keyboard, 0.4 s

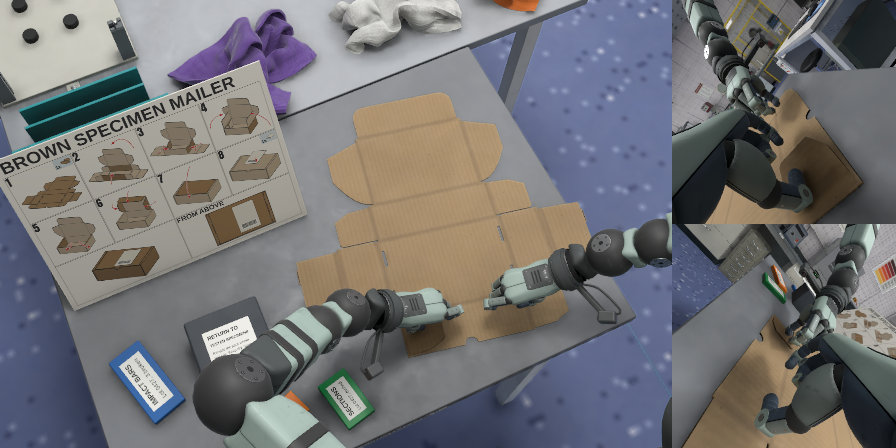R 251 1266 402, -25 97 -3, -95 -25 -18, 22, tips 15 15 91, 13 64 91, 5 37 62, -8 34 56. L 140 1275 379, 30 95 9, -92 31 -24, 21, tips 14 -16 90, 13 -63 92, 5 -37 62, -8 -34 55. Base. Camera 1287, -2 92 40, 100 2 0

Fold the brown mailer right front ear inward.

R> d71 f1 w17 i1 l4 x1 thumb -2 0 -1 L> d1 z6
